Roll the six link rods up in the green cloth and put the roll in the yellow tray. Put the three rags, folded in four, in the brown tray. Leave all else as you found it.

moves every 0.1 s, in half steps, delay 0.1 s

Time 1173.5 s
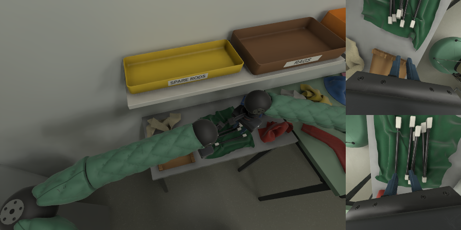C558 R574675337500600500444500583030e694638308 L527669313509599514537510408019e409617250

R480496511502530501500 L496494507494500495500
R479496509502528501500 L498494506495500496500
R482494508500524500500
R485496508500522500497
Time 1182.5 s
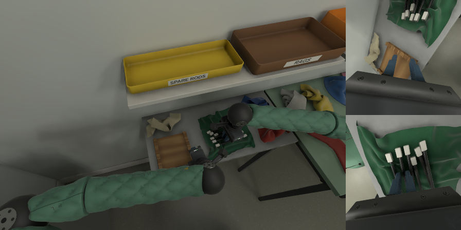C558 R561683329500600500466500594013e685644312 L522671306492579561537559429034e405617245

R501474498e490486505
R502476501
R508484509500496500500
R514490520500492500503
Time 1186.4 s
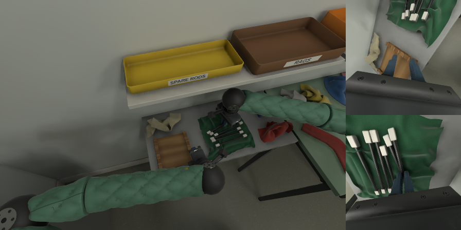C558 R562683348507600504451500587007e680640315 L522671306492579561537559429034e405618245

hold
hold
hold
R501490498
R500482500500500503500
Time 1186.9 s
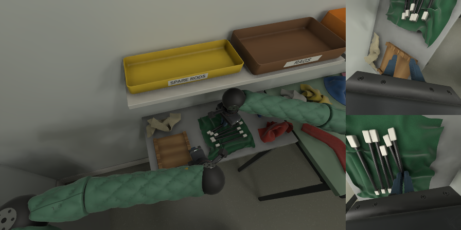C558 R562684348507600504451500587007e680640314 L522671306492579561537559429034e405618245

R500478500499500504500
R499482502497500503500
R498488506496502505500
R494496513498504506500
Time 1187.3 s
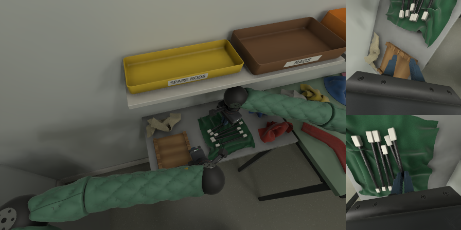C558 R562680349505600503451500587007e681639314 L522671306492579561537559429034e405618245

R494500522498508506500
R493500523498510506500
R494498519499510504500
R495500515500508503500
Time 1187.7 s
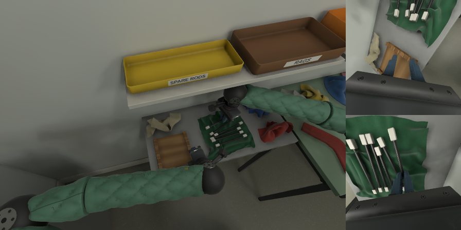C558 R561681354501600500456500590007e679640315 L522671307492579561537559429034e405618245

R496506507
R499512502500504500500
R501514498500504500500
R501514498500502500507
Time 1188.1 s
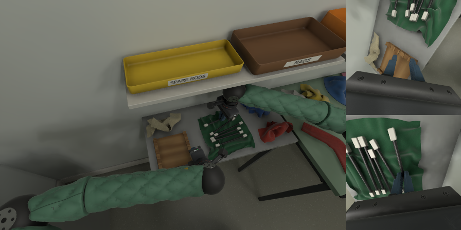C558 R560683355500600500460500592007e679642315 L522671306492579561537559429034e405618245

R501508498
hold
hold
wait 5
R500492497
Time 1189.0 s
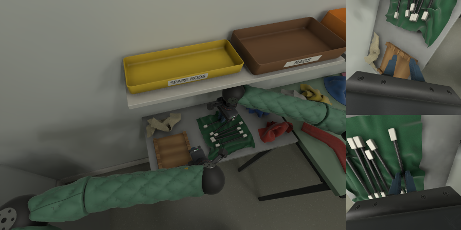C558 R560684355500600500460500592014e679642315 L522671306492579561537559429034e405618245

R500488497
R501480498
R501478498
R501478498500498500500
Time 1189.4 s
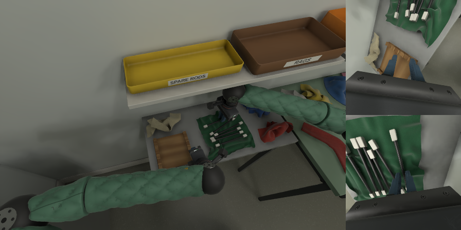C558 R560682355500600500460500592014e679641315 L522671306492579561537559429034e405618245

R500480497500496500500
R501484490500492500500
R501488480500488500503e496496502
R502492470500482500500e500496500
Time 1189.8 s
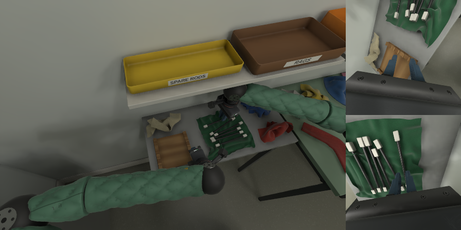C558 R560679353500600500455500589014e679640315 L522671306492579561537559429034e405617245

R502492464500480500500
R502494467500480500500
R501496472500484500500
R502496483500490500500
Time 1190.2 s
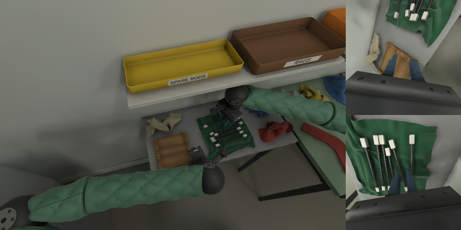C558 R560678348500600500444500583017e681639314 L522671306492579561537559429034e405617245

hold
hold
R500498497
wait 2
R511498499500504500500
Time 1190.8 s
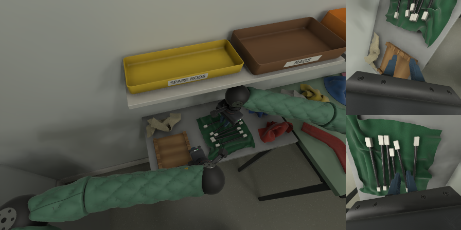C558 R560678346500600500442500582017e681639314 L522671306492579561537559429034e405617245

R523500498500510500500
R534502498500514500500
R538504496500514500500
R539506497500514500500
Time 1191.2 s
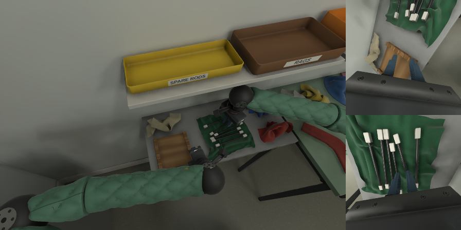C558 R566679346500600500449500586017e687640312 L522671306492579561537559429034e405617245

R535506496500514500500
R527506497500510500500
R518508497500508500500
R510510498
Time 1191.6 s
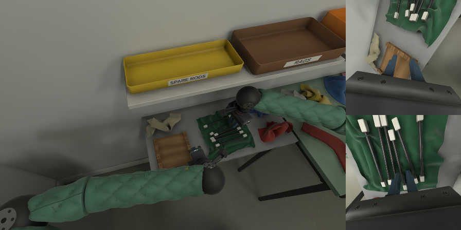C558 R572681346500600500455500589017e691641310 L522671306492579561537559429034e405617245

R504512498
R500512497
R500514497
R500512497
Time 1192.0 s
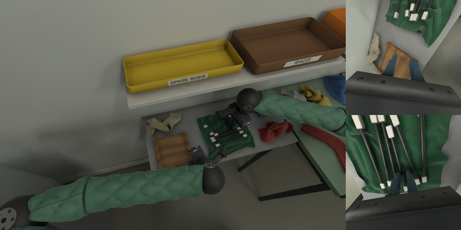C558 R573684345500600500457500590017e692643309 L522671306492579561537559429034e405617245

R501508498500500500494
R500504497
R501504496500500500496
R501498496
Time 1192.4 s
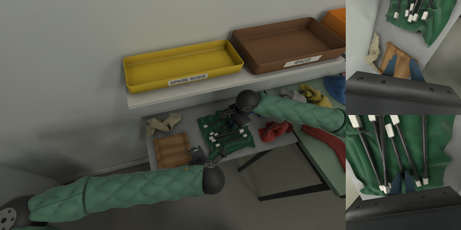C558 R573686345500600500457500590007e692643308 L522671307492579561537559429034e405617245

R501496496
hold
R500498497500500500497
hold
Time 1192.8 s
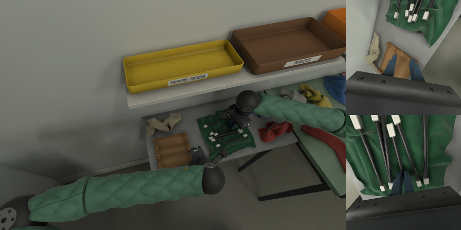C558 R573686345500600500457500590007e693643308 L522671306492579561537559429034e405617245

hold
hold
R500492497e495498503
R500488500e497494503
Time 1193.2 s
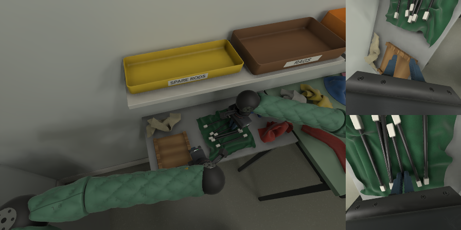C558 R573685345500600500457500590007e693643308 L522671306492579561537559429034e405617245

R500486500
R500488500500502500500
R500490497502504501500
R500494494502506501500
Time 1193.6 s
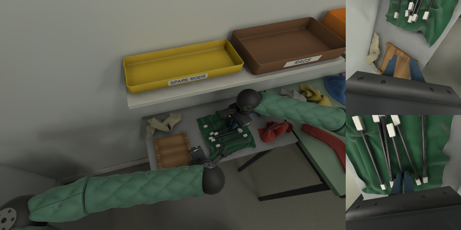C558 R573684345500600500458500591007e693642309 L522671306492579561537559429034e405617245

R499496492500508500500
R498498490500508500500
R497498492500506500500
R497498492500506500500
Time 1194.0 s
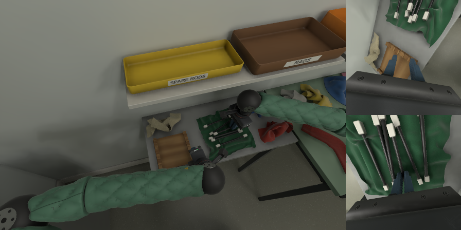C558 R572684344500600500462500593007e693642309 L522671306492579561537559429034e405617245

R494496492
R491496492
R488496492
R485498493
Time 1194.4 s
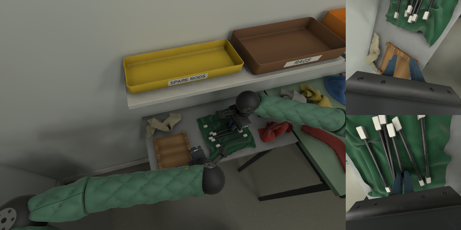C558 R571684342500600500464500593007e692642309 L522671306492579561537559429034e405617245

R484498491
R485498493
R488496492
R491496495
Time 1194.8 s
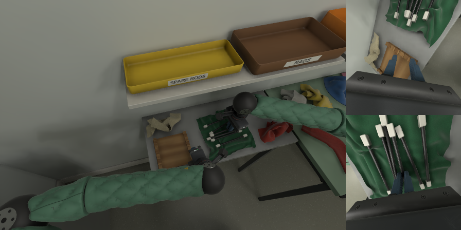C558 R568684341500600500464500593007e689643310 L522671306492579561537559429034e405617245

hold
hold
R501498498
R501498498500500500506
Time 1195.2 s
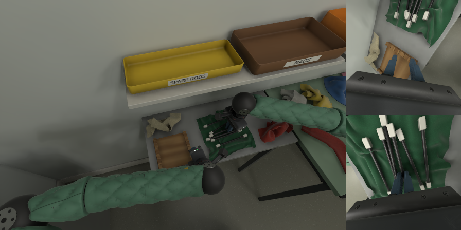C558 R567684341500600500464500593007e688643311 L522671306492579561537559429034e405617245

hold
hold
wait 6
R500494497
R500488497
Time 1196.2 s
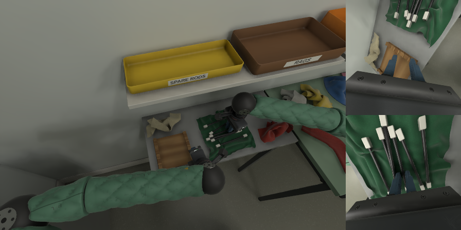C558 R567684341500600500464500593013e688643311 L522671306492579561537559429034e405617245

R501482498
R501480498
R501480498
R498484499500498500500
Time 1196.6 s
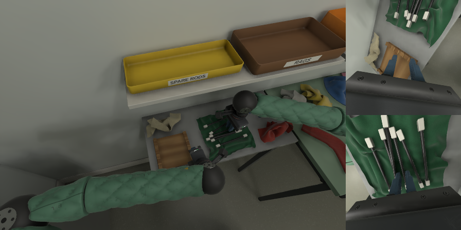C558 R567680341500600500464500593013e688641311 L522671306492579561537559429034e405617245

R493486505500494500500
R488490511500488500503
R484492518500480500500
R479494521500474500504
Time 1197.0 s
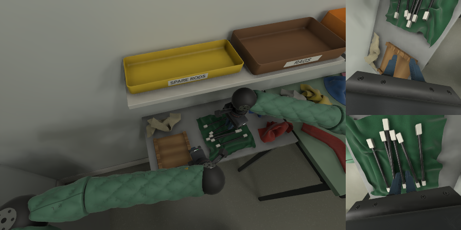C558 R565679343500600500459500591013e687641312 L522671306492579561537559429034e405617245

R479494521500476500500
R481494518500480500500
R491496511502488501500
R496496502
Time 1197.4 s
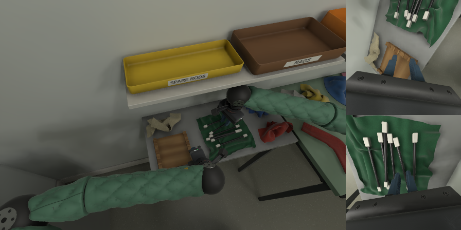C558 R561678347500600499444500583017e682640314 L522671307492579561537559429034e405617245

hold
hold
R504498490501506498500e496498502
R506500481501514496500e496498502
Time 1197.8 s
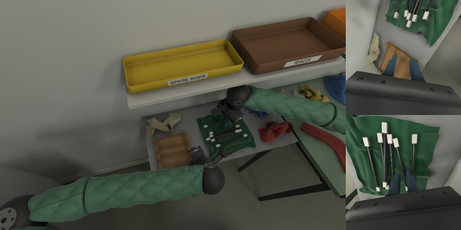C558 R561678347500600500445500584017e682640314 L522671306492579561537559429034e405617245

R508498472501520496500
R509500468503522497500
R510500467503524497500
R509500465501526496500
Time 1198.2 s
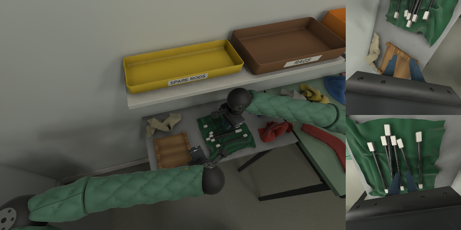C558 R563679341503600501459500591017e683640313 L522671306492579561537559429034e405617245

R509500468501524496500
R509502471501522496500
R507502477501516496500
R503502484501510498500
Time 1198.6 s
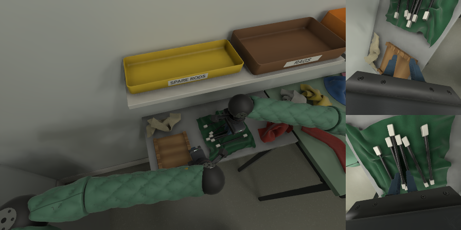C558 R565679335506600502473500596017e684640313 L522671306492579561537559429034e405617245

R502504491500506500500
R501508496
R501512498
R501514498
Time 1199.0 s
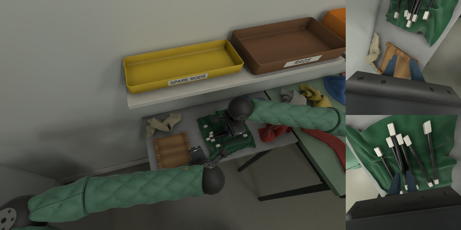C558 R565681334506600502476500597017e685641313 L522671306492579561537559429034e405617245

R501512498
R500508497
hold
hold
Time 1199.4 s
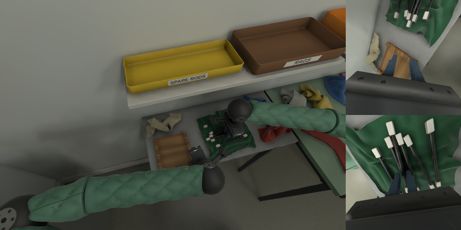C558 R565684334506600501476500597017e685642312 L522671306492579561537559429034e405617245

R501498498500500500494
hold
hold
hold
R500496497500500500496
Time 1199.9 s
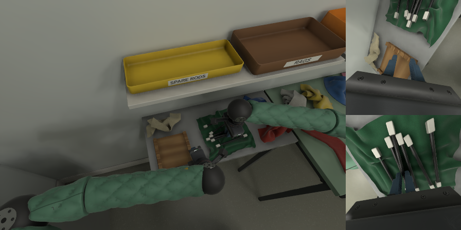C558 R565684334506600501476500597011e685642312 L522671306492579561537559429034e405617245

hold
hold
hold
R501496498500500500497
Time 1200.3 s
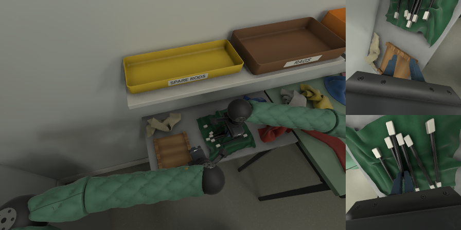C558 R565684334506600501476500597007e685642312 L522671306492579561537559429034e405617245

hold
hold
R500498500
hold
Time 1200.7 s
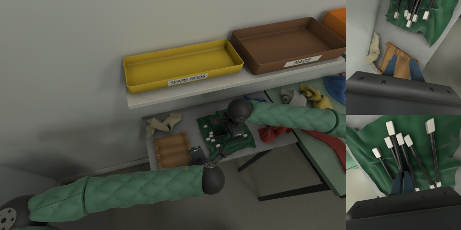C558 R565684334506600501476500597007e685642312 L522671306492579561537559429034e405617245

hold
hold
R501492498502498501500
R501486498500498503500
R501484498499498504500
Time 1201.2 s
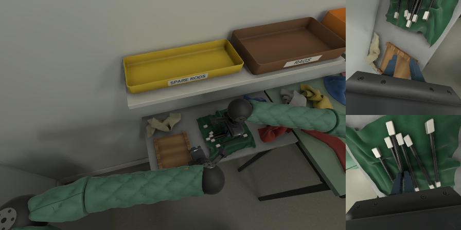C558 R565683334506600502475500597007e685642312 L522671306492579561537559429034e405617245

R500486500499496504500
R503490503499494504500e507498498
R508494507499492504500
R514496512499492504500
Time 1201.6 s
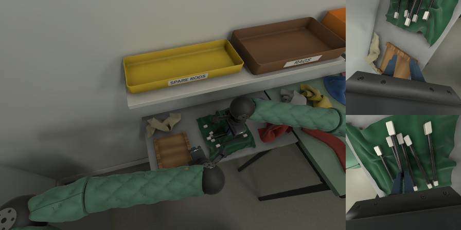C558 R565681335503600501472500596007e686641312 L522671306492579561537559429034e405617245

R517496514499490504500
R516496512500492503500
R512498508499494502500
R507500504
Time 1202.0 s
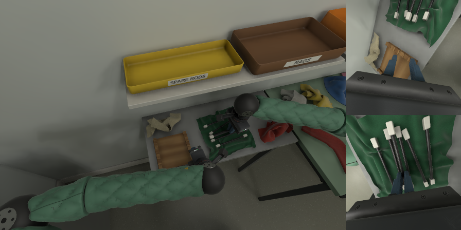C558 R568681338500600500466500594007e690641310 L522671306492579561537559429034e405618245

R502502501
R500504500
R500504497
R500506497
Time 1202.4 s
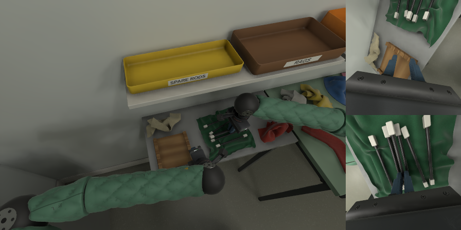C558 R569682338500600500465500594007e690642310 L522671306492579561537559429034e405618245

R500506497
R500504500
R501502498
hold
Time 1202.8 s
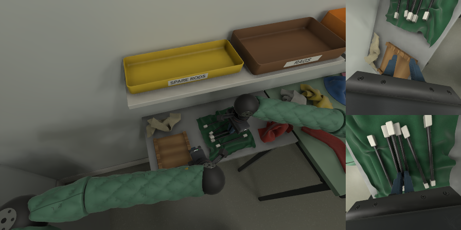C558 R569683338500600500465500594007e690642310 L522671306492579561537559429034e405618245

hold
hold
R501504498500500500506
hold
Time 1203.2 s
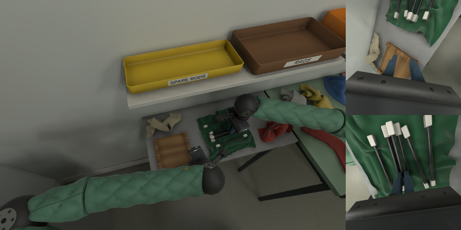C558 R569683338500600500465500594007e690643310 L522671306492579561537559429034e405618245

hold
hold
hold
R500494497
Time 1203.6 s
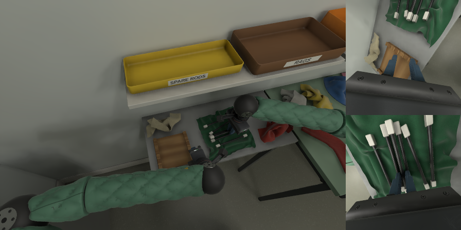C558 R569684338500600500465500594013e691643310 L522671307492579561537559429034e405618245

hold
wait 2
R500494500
R498488499
R500482497
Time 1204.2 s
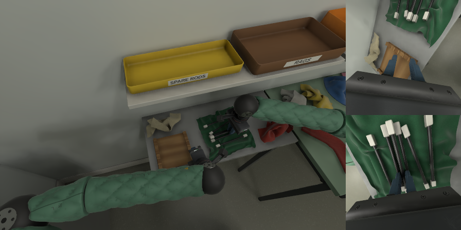C558 R569683338500600500465500594013e690642310 L522671306492579561537559429034e405618245

R500480497
R501480498
R500484500500498500500
R495486506500494500500
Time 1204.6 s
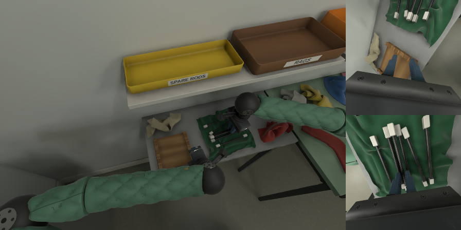C558 R569680338500600500465500594013e690641310 L522671306492579561537559429034e405618245

R485490514500486500503
R473492525500478500500
R467494529500474500504
R468494531502474501500
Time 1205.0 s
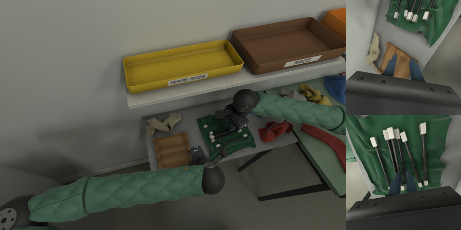C558 R566679341500600499457500590016e687641312 L522671306492579561537559429034e405618245

R475494523502478501500
R487494512
R495496503501496498500
hold
